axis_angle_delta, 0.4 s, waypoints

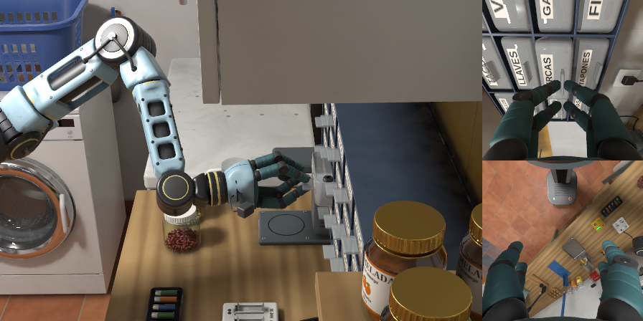R 349 7 218, 0 0 -100, 0 100 0, 112, tips 19 -66 131, 19 66 131, -19 66 131, -19 -66 131. L 551 529 10, 55 84 0, 0 0 -100, 2, tips 19 9 132, 19 -10 132, -19 -9 132, -19 9 132. Camera 1312 -329 716, -63 59 -50, 70 72 -2

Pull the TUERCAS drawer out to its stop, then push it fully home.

right position: 0.0 0.0 0.0; rotation: 0.70 -0.72 -0.02 0.1
left position: 0.2 0.2 0.1; rotation: -0.11 -0.39 -0.92 0.1; gripper: 0.0; thumb: 0.0 -2.3 -1.4; index: 0.0 3.1 -2.1; middle: 0.0 3.1 -2.1; ring: 0.0 -3.1 -2.1
